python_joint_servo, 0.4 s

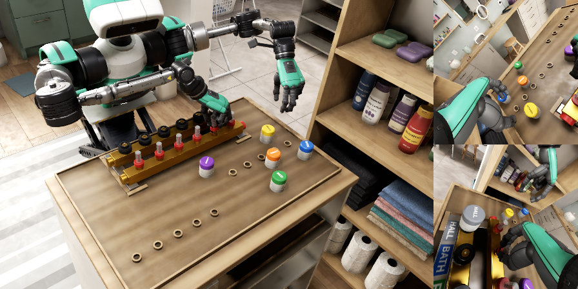R joints 122 21 -88 100 92 -60 23, 480 120 960, 0 0 -100, 49 87 0, 13, tips 17 33 124, 23 58 124, 7 63 126, -10 43 56, -22 42 51. L joints 136 70 -97 98 97 -73 11, 574 306 1023, 0 -1 -100, -94 33 0, 47, tips 15 -16 124, 24 -78 125, 6 -78 125, -10 -40 66, -21 -39 59. Torso joints 131. Base. Camera 1216 -487 1707, -57 49 -66, 60 80 6
right.servo_j([2.130, 0.358, -1.529, 1.752, 1.607, -1.054, 0.405])
right.gripper.move(0.013)
right.move_thumb(0.017, 0.033, 0.124)
right.move_index(0.023, 0.058, 0.124)
right.move_middle(0.007, 0.063, 0.126)
right.move_ring(-0.010, 0.043, 0.056)
right.move_little(-0.022, 0.042, 0.051)
left.servo_j([2.381, 1.223, -1.691, 1.717, 1.699, -1.276, 0.186])
left.gripper.move(0.047)
left.move_thumb(0.015, -0.016, 0.124)
left.move_index(0.024, -0.078, 0.125)
left.move_middle(0.006, -0.078, 0.125)
left.move_ring(-0.010, -0.040, 0.066)
left.move_little(-0.021, -0.039, 0.059)
torso.move(0.131)
base.move(0.000, 0.000, 0.000)

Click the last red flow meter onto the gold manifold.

right.servo_j([2.127, 0.367, -1.532, 1.767, 1.600, -1.052, 0.412])
right.gripper.move(0.000)
right.move_thumb(0.013, 0.047, 0.119)
right.move_index(0.023, 0.057, 0.123)
right.move_middle(0.006, 0.049, 0.120)
right.move_ring(-0.011, 0.044, 0.056)
right.move_little(-0.021, 0.041, 0.052)
left.servo_j([2.381, 1.221, -1.691, 1.715, 1.699, -1.275, 0.186])
left.gripper.move(0.048)
left.move_thumb(0.016, -0.015, 0.124)
left.move_index(0.024, -0.079, 0.125)
left.move_little(-0.021, -0.039, 0.060)
